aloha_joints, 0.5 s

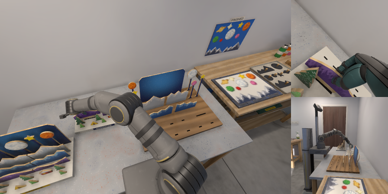R joints -25 60 25 67 -70 44 84, 561 340 94, 0 0 -100, 100 -4 0, 2, tips 13 32 104, 18 46 105, 3 47 105. Torso joints 591. Base. Head -18 49. Camera 14 136 760, 62 -20 -75, -31 -95 0
[-0.443, 1.041, 0.434, 1.168, -1.221, 0.773, 1.465, 0.02, 0.013, 0.032, 0.104, 0.018, 0.046, 0.105, 0.003, 0.047, 0.105, 0.591, 0.000, 0.000, 0.000, -0.314, 0.855]

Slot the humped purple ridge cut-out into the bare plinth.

[-0.455, 1.044, 0.418, 1.173, -1.235, 0.769, 1.493, 0.00, 0.014, 0.040, 0.101, 0.018, 0.040, 0.103, 0.004, 0.044, 0.104, 0.591, 0.000, 0.000, 0.000, -0.314, 0.854]
